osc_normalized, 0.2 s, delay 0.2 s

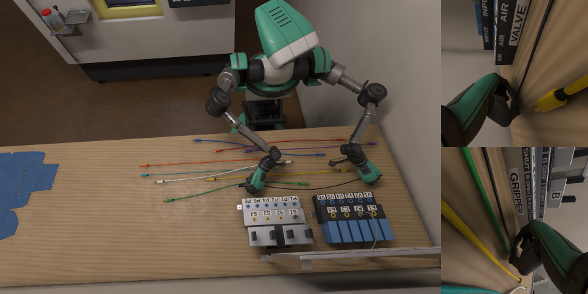R 644 -210 2, -3 -68 -73, 100 -4 0, 0, tips 16 37 106, 19 51 108, 6 43 71, -10 41 63, -21 39 57. L 634 388 3, -11 68 -73, -98 -17 -1, 0, tips 18 -40 107, 19 -53 109, 6 -43 74, -10 -40 66, -21 -39 60. Base. Camera 922 -302 1003, -45 -2 -89, 5 100 -5

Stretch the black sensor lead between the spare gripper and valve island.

[-0.040, 0.006, 0.230, 0.008, 0.000, -0.019, 1.00, 0.000, 0.000, 0.000, 0.000, 0.000, 0.000, 0.000, 0.000, -0.012, 0.000, 0.000, -0.009, -0.003, 0.000, -0.011, -0.038, -0.007, 0.230, -0.010, -0.001, 0.007, 1.00, 0.000, 0.000, 0.000, 0.000, 0.000, 0.000, 0.000, -0.001, -0.016, 0.000, 0.000, -0.016, 0.006, 0.000, -0.009, 0.000, 0.000, 0.000]
